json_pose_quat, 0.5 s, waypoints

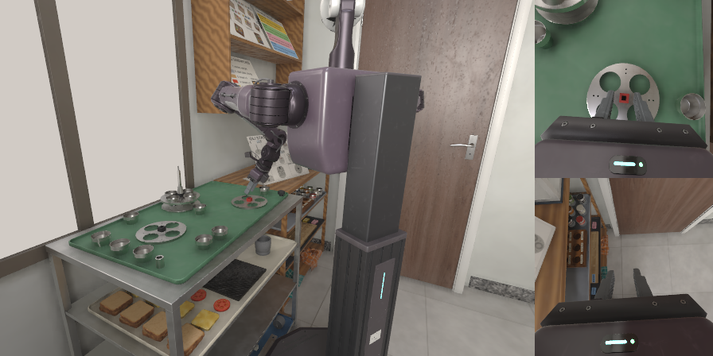R 496 -519 170, 28 -41 -87, -82 -57 0, 34. L 516 59 69, 41 28 -87, 56 -83 0, 35. Base. Camera -561 601 464, 83 -49 -27, -51 -86 1
{"right": {"position": [0.496, -0.519, 0.170], "rotation": [0.121, 0.855, -0.449, 0.228], "gripper": 0.034}, "left": {"position": [0.516, 0.059, 0.069], "rotation": [0.076, -0.923, -0.285, -0.247], "gripper": 0.035}, "base": [0.000, 0.000, 0.000]}

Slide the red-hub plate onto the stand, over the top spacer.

{"right": {"position": [0.495, -0.519, 0.170]}, "left": {"position": [0.517, 0.057, 0.032], "rotation": [0.075, -0.924, -0.281, -0.247]}}
